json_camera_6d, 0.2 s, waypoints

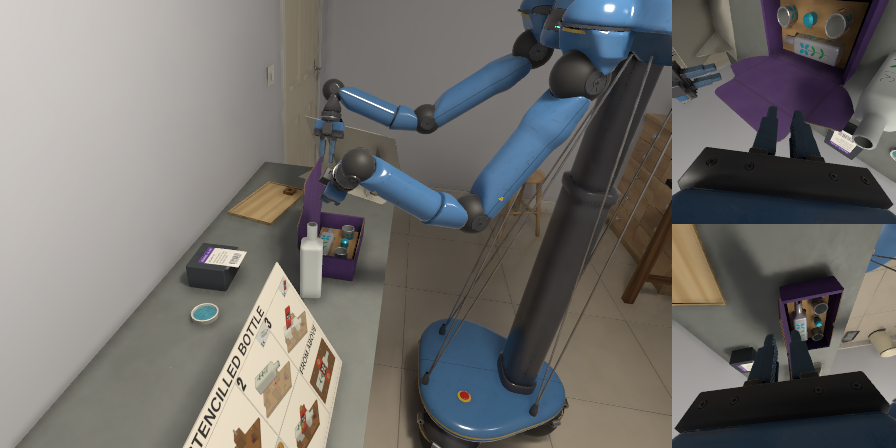R -33 -217 1396, -11 99 12, 98 13 -13, 20. L -23 -80 1112, -32 21 93, -39 86 -33, 21. Base. Camera 773, 5 -86 -51
{"right": {"position": [-0.033, -0.217, 1.396], "rotation": [0.144, -0.101, 0.984, 0.983, 0.129, -0.131], "gripper": 0.020}, "left": {"position": [-0.023, -0.080, 1.112], "rotation": [0.867, 0.461, 0.192, -0.386, 0.863, -0.327], "gripper": 0.021}, "base": [0.000, 0.000, 0.000]}

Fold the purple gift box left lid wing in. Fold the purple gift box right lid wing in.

{"right": {"position": [-0.033, -0.216, 1.396], "rotation": [0.142, -0.103, 0.985, 0.983, 0.130, -0.128], "gripper": 0.020}, "left": {"position": [-0.044, -0.084, 1.101], "rotation": [0.719, 0.695, -0.019, -0.656, 0.670, -0.348], "gripper": 0.021}, "base": [0.000, 0.000, 0.000]}
